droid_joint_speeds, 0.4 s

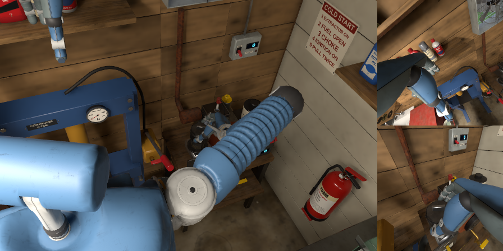R joints 105 66 11 93 -36 28 25, 627 -659 163, 41 40 -82, 69 -73 0, 105, tips 27 9 198, 42 139 200, 11 141 200, -19 69 90. L joints 146 10 89 85 108 94 -104, 500 -96 938, 0 0 -100, -100 0 0, 154, tips 26 17 196, 37 -167 199, 7 -168 200, -22 -168 194. Torso joints 622. Camera -305 -114 1438, 59 -29 -76, -38 -92 6

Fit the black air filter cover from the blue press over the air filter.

[-0.43, -0.19, 0.15, -0.26, -0.21, 0.13, 0.40, 0.41, 0.000, 0.000, 0.000, 0.000, 0.000, 0.000, 0.000, 0.000, 0.000, 0.000, 0.000, 0.000, 0.01, 0.00, 0.00, 0.01, 0.00, 0.00, 0.01, 0.00, 0.000, 0.000, 0.000, 0.000, 0.000, 0.000, 0.000, 0.000, 0.000, 0.000, 0.000, 0.000, 0.002]
